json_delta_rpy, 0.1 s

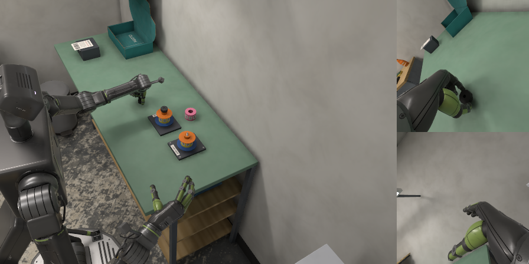R 417 -285 408, 33 94 3, 86 -32 40, 96, tips 15 -12 123, 21 106 124, 4 106 125, -13 107 122, -28 104 102. L 515 559 21, -1 -1 -100, 11 -99 1, 19, tips 15 -21 125, 15 -68 126, 7 -43 74, -10 -40 66, -22 -39 60. Base. Camera 228 -889 1301, 28 63 -72, 94 -35 6

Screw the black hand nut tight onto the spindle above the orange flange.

{"left": {"position": {"x": 0.0, "y": 0.0, "z": 3.4}, "grip": 0.03, "thumb": {"thumb_x": 0.5, "thumb_y": -6.4, "thumb_z": -1.0}, "index": {"index_x": 0.9, "index_y": 6.3, "index_z": -1.4}, "middle": {"middle_x": 0.0, "middle_y": 0.2, "middle_z": -1.5}, "ring": {"ring_x": 0.0, "ring_y": 0.0, "ring_z": -1.5}, "little": {"little_x": 0.3, "little_y": 0.1, "little_z": -2.0}}}
